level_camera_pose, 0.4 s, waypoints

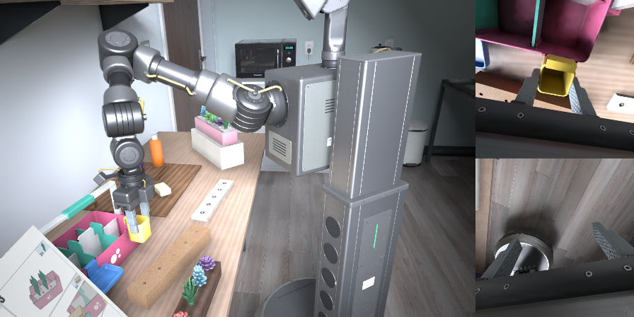R 434 569 1584, 0 100 0, 90 0 44, 110. L -278 510 760, 0 100 0, 33 0 95, 44. Camera 604, -2 40 92, 100 4 0
R608642646500600500590500544110 L431627440500600500533500595044

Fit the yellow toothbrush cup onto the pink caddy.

R609642646500600500589500545110 L430633440500600500532500595041
